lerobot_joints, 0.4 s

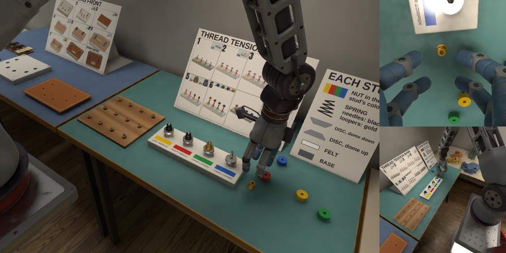R joints 37 50 100 0 31 -34, 629 -343 91, 0 1 -100, 100 -5 0, 38, tips 18 -31 147, 18 23 147, -18 23 147, -18 -23 147. Torso joints 573. Base. Camera 120 -429 575, 68 40 -62, 55 -84 6
{"j1.pos": 37.0, "j2.pos": 49.8, "j3.pos": 99.9, "j4.pos": 0.5, "j5.pos": 30.8, "j6.pos": -34.2, "grip.pos": 30, "thumb_x.pos": 18.4, "thumb_y.pos": -31.2, "thumb_z.pos": 146.8, "index_x.pos": 18.4, "index_y.pos": 22.9, "index_z.pos": 146.9, "middle_x.pos": -18.4, "middle_y.pos": 23.0, "middle_z.pos": 146.9, "ring_x.pos": -18.4, "ring_y.pos": -23.2, "ring_z.pos": 146.8, "t1.pos": 572.7, "forward.pos": 0.0, "left.pos": 0.0, "turn_left.pos": 0.0}

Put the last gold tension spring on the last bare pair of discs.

{"j1.pos": 38.3, "j2.pos": 53.2, "j3.pos": 97.4, "j4.pos": 0.5, "j5.pos": 29.8, "j6.pos": -34.8, "grip.pos": 17, "thumb_x.pos": 18.4, "thumb_y.pos": -21.5, "thumb_z.pos": 145.7, "index_x.pos": 18.4, "index_y.pos": 17.0, "index_z.pos": 144.8, "middle_x.pos": -18.4, "middle_y.pos": 17.0, "middle_z.pos": 145.4, "ring_x.pos": -18.4, "ring_y.pos": -17.4, "ring_z.pos": 145.3, "t1.pos": 572.7, "forward.pos": 0.0, "left.pos": 0.0, "turn_left.pos": 0.0}
